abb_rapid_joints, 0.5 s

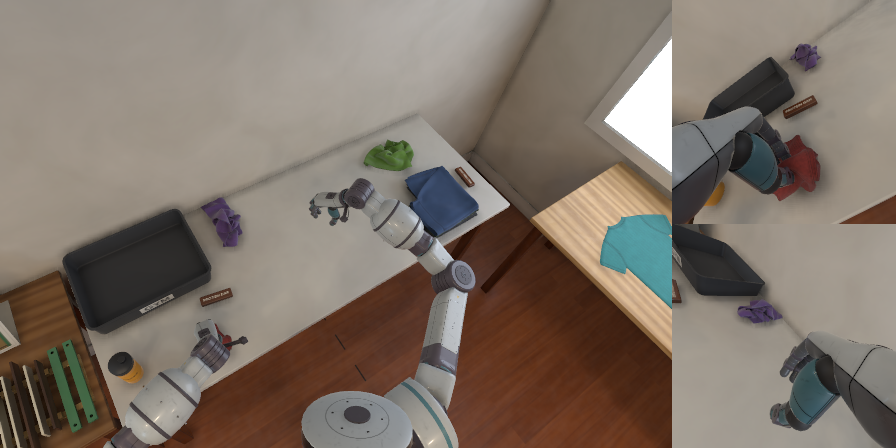R joints 116 57 -61 86 82 -73 0, 870 -381 169, 0 0 -100, 91 43 0, 50, tips 21 23 153, 29 94 155, 6 93 154. L joints 138 60 -97 129 64 -78 73, 666 189 93, -6 1 -100, -100 0 6, 7, tips 21 -40 154, 30 -68 154, 6 -67 155. Torso joints 272. Base. Camera 142 183 1546, 41 -36 -84, -55 -83 8
T_ROB_R: MoveAbsJ [116.1,57.3,-60.7,85.7,82.1,-73.1,0.4], vmax, fine, tool0;
T_ROB_R: g_MoveTo 49.8;
T_ROB_R: Set_thumb [21.5,23.2,153.3];
T_ROB_R: Set_index [29.4,93.5,154.9];
T_ROB_R: Set_middle [5.6,93.2,154.5];
T_ROB_L: MoveAbsJ [138.1,59.6,-97.3,128.7,64.0,-77.5,72.6], vmax, fine, tool0;
T_ROB_L: g_MoveTo 6.6;
T_ROB_L: Set_thumb [21.5,-40.3,154.3];
T_ROB_L: Set_index [30.1,-67.9,154.4];
T_ROB_L: Set_middle [6.4,-66.7,155.1];
Set_torso [272.4];
Set_base [0.0,0.0,0.0];

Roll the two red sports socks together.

T_ROB_R: MoveAbsJ [115.8,57.2,-60.8,85.6,82.0,-72.9,0.3], vmax, fine, tool0;
T_ROB_R: g_MoveTo 50.0;
T_ROB_R: Set_thumb [21.7,23.0,153.1];
T_ROB_R: Set_index [29.4,92.9,154.9];
T_ROB_R: Set_middle [5.7,93.1,154.4];
T_ROB_L: MoveAbsJ [137.0,59.7,-98.6,129.0,64.9,-77.4,72.8], vmax, fine, tool0;
T_ROB_L: g_MoveTo 0.0;
T_ROB_L: Set_thumb [23.9,-71.8,143.1];
T_ROB_L: Set_index [29.1,-51.3,147.7];
T_ROB_L: Set_middle [6.0,-56.9,150.4];
Set_torso [275.6];
Set_base [0.1,-0.1,0.0];
